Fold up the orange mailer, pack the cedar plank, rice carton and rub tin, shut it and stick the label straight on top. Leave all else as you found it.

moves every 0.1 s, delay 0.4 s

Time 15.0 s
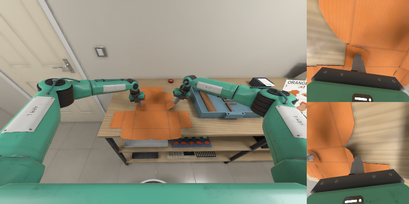C546 R546647390466594499594534501000e621574320 L485656390520598500598480501000e411568328 E500546

R472510500500500495500
R477515500500500493500
R484517500500500491500
R489518500501500490500
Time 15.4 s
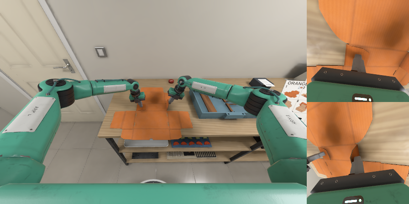C546 R536647390463593499593537501000e616575322 L485657389521598500598479501000e411569328 E500546

R494516500501500493500
R497513499500500497500
R500509499
hold
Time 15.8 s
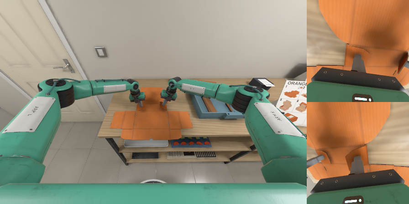C546 R526653390475597499597525501000e603576328 L485657389521598500598479501000e411569328 E500546

R503495499 L498498499500500499500
R508476499499500503500 L492476499500500497500e485487495
R514457498500500502500 L486456496500500498500e480474494
R518448492501500496500 L482447491501500503500
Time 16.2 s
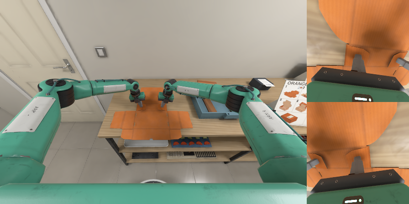C546 R525657390479598500598521501000e601577329 L485657390521598500598479501000e411569328 E500546

R520454485500500491500 L480454484500500509500
R521466480500500488500 L479466480500500513500
R517479483500500489500 L484479483499500511500
R508490491 L492490491
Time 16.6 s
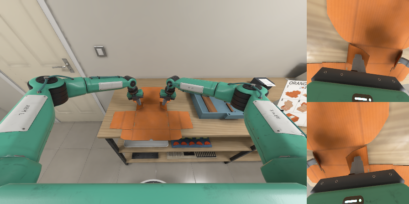C546 R529645388478598500598522501000e608568325 L481645387522597500597478501000e404559323 E500546

hold
hold
R500500499
hold
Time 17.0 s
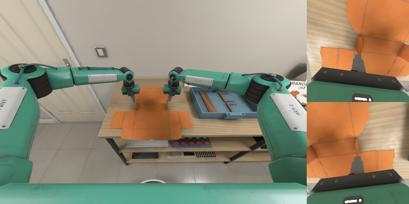C546 R536633382493600501600507501000e612560325 L474633382508600500600492501000e400550323 E500546

hold
R500499498 L501499497
R500499498
hold
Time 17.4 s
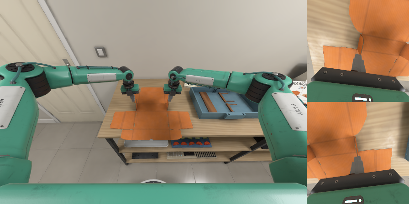C546 R536633382493600500600507501000e612560325 L473633381508600500600492501000e400550322 E500546

hold
R495500474505500498500e508494497 L516504483500500503540
R490502449510501496500e514488493 L532511468500500505540
R488501436512501496500 L539516462501501505540e526499511
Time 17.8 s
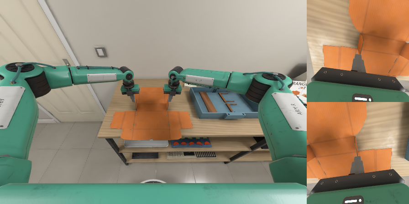C546 R536633382493600500600507501000e612560325 L474633381508600500600492501000e400550322 E500546

R488502436512501497500 L536521467501500504540
R487507439512501498500 L529532479500500502540
R487516441512500498500 L522543490499500501524
R487520443512500499500 L511541497
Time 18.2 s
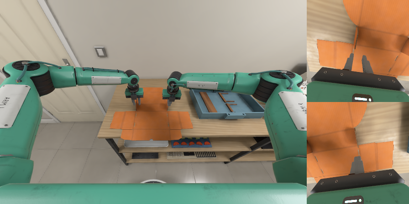C546 R533633365498599512600502501000e617555322 L484636371502600500600498500046e407549325 E500546

R488522443512500500500 L503534498
R488522442512500500500 L499524499
R489525443512500500500 L499516499e505509501
R491535453513500500500 L499509499
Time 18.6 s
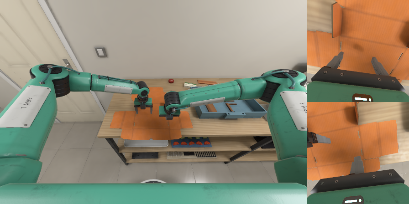C546 R528639340500595530600500500000e616557323 L494652365500600499600500500090e416557329 E500546

R493546466512500500500 L499509499
R496545485508500500500
R499536503
R501524518
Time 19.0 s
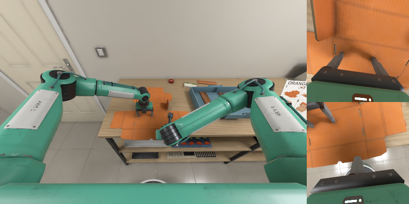C546 R524648320500589545600500500000e608567328 L494658366501600500600499500090e417561330 E500546

R501510525
R500493519
R500480509
R500472505496499500500
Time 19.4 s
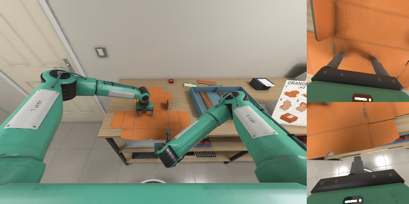C546 R523666316501585553600499500000e598584328 L494658366501600500600499500090e418560330 E500546

R499468509493500500500
R499466514492500502500
R499465518490500504500
R500469524486499507500
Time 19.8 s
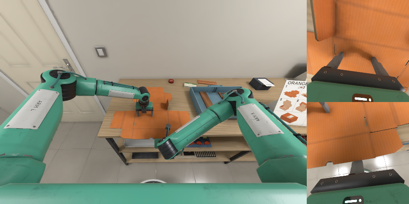C546 R523662322500585552600499500000e600580328 L494658366501600500600499501090e418560331 E500546

R500474529482499509500
R501483534478498510500
R500490537477497511500
R500499538481497512500
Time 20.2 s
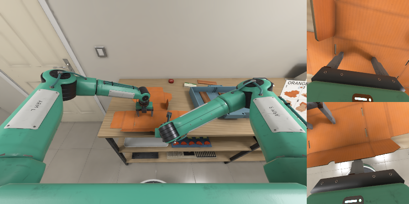C546 R523647329495593537600505501000e611565327 L494658367501600500600499501090e418560330 E500546

R500508536486498511500
R500516531492498506500
R500521525498499502500
R499522518
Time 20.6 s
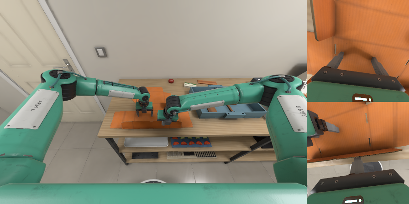C546 R523643342482598510598518501000e619560323 L494658367501600500600499501090e417560330 E500546

R500525515
R501525512
R501524510
R501523509
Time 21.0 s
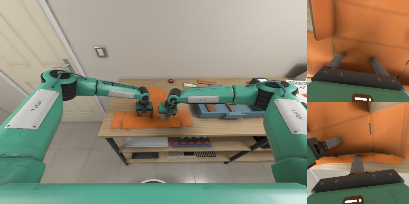C546 R522649354474597499597526501000e619567323 L494658368501600501600499502090e418561331 E500546

R502516505500501499500e497505501
R504496492e505492498
R507483479501501498500
R511480466506501495500
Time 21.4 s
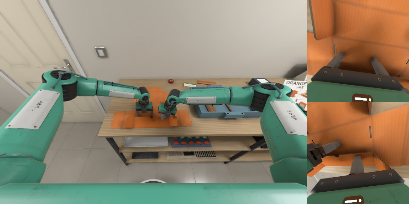C546 R522653356474597499597526501000e618569324 L494658368501600501600499501090e418561332 E500546

R512484461511502492500
R518497463517503490500
R524508468520503489500
R531514469513502488500
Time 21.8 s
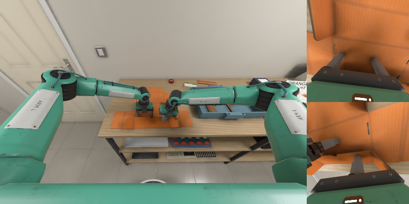C546 R524648350476597501597524500000e620566321 L494658366501600500600499501090e418561330 E500546

R535516473502501487500
R531510492497500491500
R522500513
R514495526496500501500
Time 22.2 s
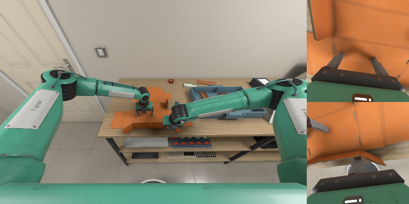C546 R535649333492596526600508501000e625562318 L494658367501600500600499501090e418561330 E500546

R506495530494500504500
R498496531491500506500e501493500
R490496531489499508500
R481496527489499509500
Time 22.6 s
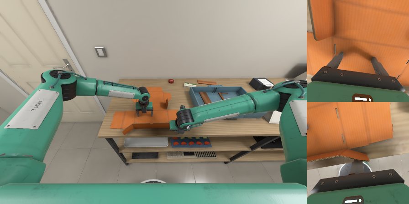C546 R545651336499597522600501500000e630560315 L494658367501600500600499501090e417561330 E500546

R475496520489499508500
R469496511488498508500
R465497504487498507500
R468498494487497506500
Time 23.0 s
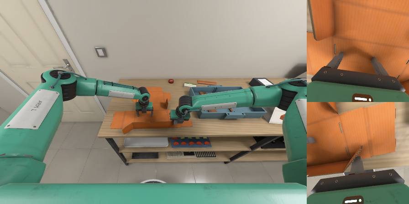C546 R542650348488599507599512500000e629559316 L494658367501600500600499501090e417561330 E500546

R472498487488497505500
R477501482491498504500
R482503482495499503500
R488504485e494503503
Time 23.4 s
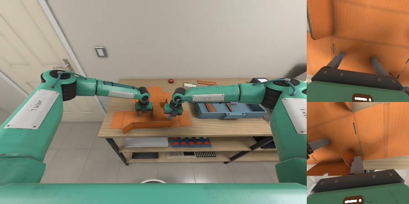C546 R530648350479597489598521501000e621563321 L494658366501600500600499501089e418561330 E500546

R494502489
R502493501
R510482514
R515467519503501498500
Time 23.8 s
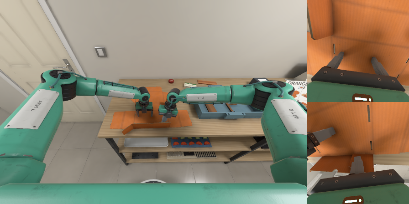C546 R522649344475595480597526500000e617566323 L494658366501600500600499501090e417561330 E500546

R515459516506502497500
R509471508505501497500
R504490503
hold
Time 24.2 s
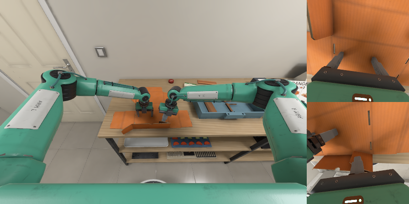C546 R525641348475595482597525500000e619562322 L494658366501600500600499500090e417561330 E500546

hold
R499500499
hold
R501499504501500498500 L498508499
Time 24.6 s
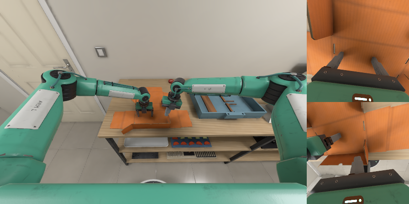C546 R528634351478596486597523500000e621557321 L494658366501600500600499500090e418561330 E500546

R508497524507501489500e483485509 L498502499
R514496546512501481500e470478515 L498496496
R512495559510501483500e466485516 L498493481
R507496560506501490500e467498515 L499492466
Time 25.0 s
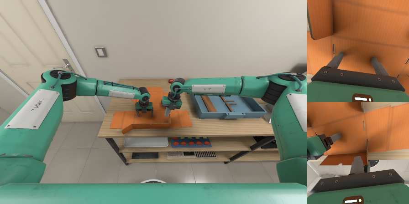C546 R528634351479597486598522501000e621557321 L494658366501600500600499500090e417561330 E500546

R504497559e469505513 L500497465
R503498561e465510514 L501503474
R502500562 L500511487
R501500557 L500514496
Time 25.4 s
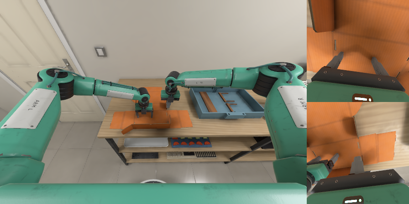C546 R533633372499600499600501500000e609551326 L494656358500600500600500500090e415558328 E500546

R501501535 L499511499
R501501513
R501501502
hold
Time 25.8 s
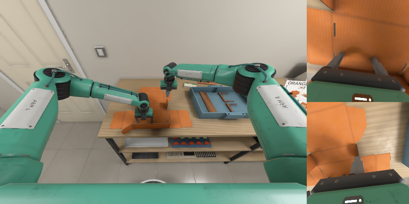C546 R533632399500600499600500500000e594556332 L494658352501600500600499500089e414559329 E500546

hold
hold
R500500501
R500500502
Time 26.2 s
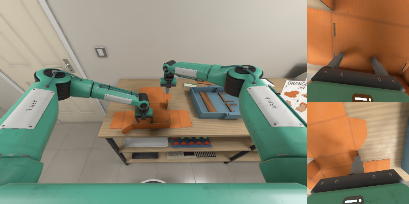C546 R533633402500600500600500500000e591557333 L494658353501600500600499500089e414559329 E500546

hold
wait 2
R501514503
R502529506
R502536505
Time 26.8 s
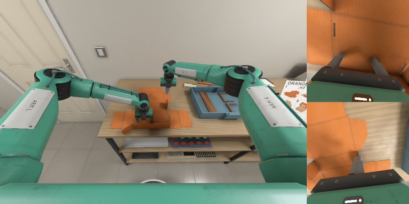C546 R533633403500600500600500500000e591557333 L494658353501600500600499500089e414559329 E500546

R501532502
R501518491
R500503480502500500500
R501489478504500500500
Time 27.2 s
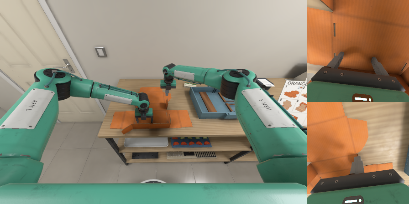C546 R534642405500600500600500500000e588563333 L494658353501600500600499500089e414559329 E500546

R500483478505500500500
R499483475506500500500
R498485470506500500500e522481493
R498489466507500500500e521480492
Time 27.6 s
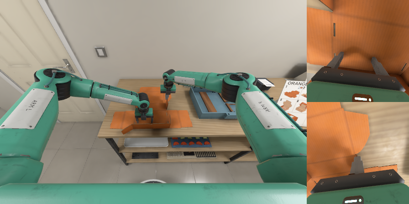C546 R534645399500600503600500500000e594562332 L494658353501600500600499500089e414559329 E500546

R498494465508499500500e519484492
R498500465509499500500e516491493
R497504467510500500500
R497509469509500500500
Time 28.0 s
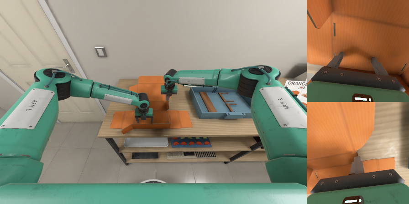C546 R533637389500599515600500500000e605553329 L494658353501600500600499500090e414559329 E500546

R498511473508500500500 L498509499
R498512478507500500500 L498503499
R498511483505500500500 L496495499
R499507490 L480491498e483491494
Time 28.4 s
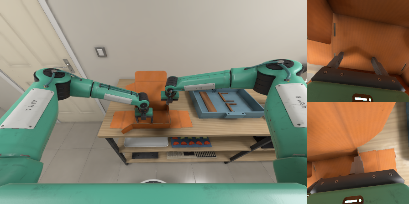C546 R533637377500596529600500500000e610549326 L494658353501600500600499500090e414559329 E500546

R499505493500500500500 L465490498501500500500e471489489
L459496502502500500500e469493487
R500505497 L463500509504500500500e474496488
L477502519504500500500
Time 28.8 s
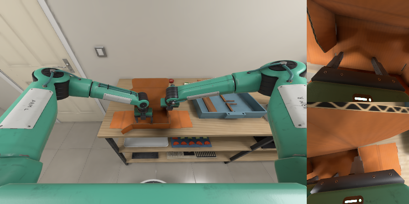C546 R532639369500592538600500500000e613549324 L493656352500600500600500500090e413558328 E500546

L491503527504500500500
L499504526503500500500
L501503518
L500501509
